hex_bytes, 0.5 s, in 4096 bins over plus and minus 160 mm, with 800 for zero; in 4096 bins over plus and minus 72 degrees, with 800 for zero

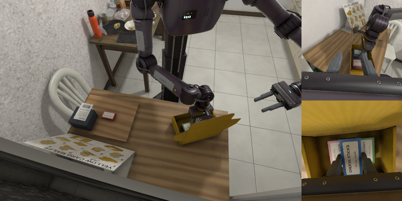R 220 809 381, 1 98 -21, -97 -4 -23, 43. L 445 606 365, -90 37 -21, -23 1 97, 44. Base. Camera 906, -4 83 55, 100 5 0

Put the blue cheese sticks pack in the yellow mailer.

7A76449E383576580B7BC8007FD8028008008009A6800800800
